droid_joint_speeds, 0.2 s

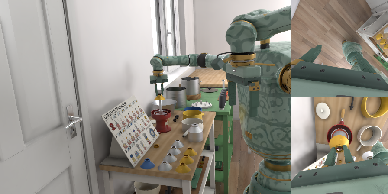R joints 97 82 -85 74 -128 113 -128, 431 -615 249, 0 0 -100, -99 13 0, 25. L joints 9 138 5 111 164 -91 45, 390 380 424, 0 0 -100, 0 -100 0, 110. Torso joints 286. Base. Camera 769 1093 662, -14 -96 -24, -98 16 -8

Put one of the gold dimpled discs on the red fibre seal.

[-0.15, 0.02, -0.01, 0.06, 0.14, -0.23, 0.15, 1.00, 0.00, 0.00, 0.00, 0.00, 0.00, 0.00, 0.00, 0.00, 0.000, 0.000, 0.000, 0.00]
